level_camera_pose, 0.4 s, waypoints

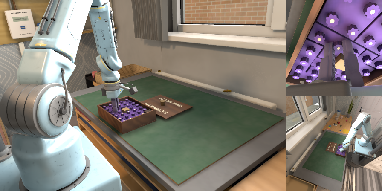R -144 378 844, 0 100 0, 19 0 98, 12. Base. Camera 431, -3 37 93, 100 8 0
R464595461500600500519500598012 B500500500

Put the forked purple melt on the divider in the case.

R464595461500600500519500598027
